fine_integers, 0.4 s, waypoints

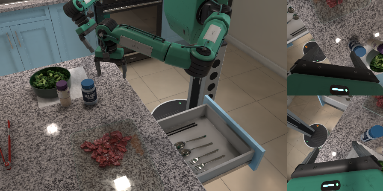R 617 3 341, -37 43 -82, 76 65 -1, 110. L 643 276 340, -1 0 -100, 81 -58 -1, 103. Camera 914 1174 994, -33 -69 -64, -90 43 0
61652,275,34082,-10844,-23294,-3284,11000,64257,27563,33950,-27921,-14303,84,10300

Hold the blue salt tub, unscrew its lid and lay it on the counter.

63908,3166,30016,-13687,-19349,-6163,11000,67218,24436,33595,-29083,-11729,18,9900
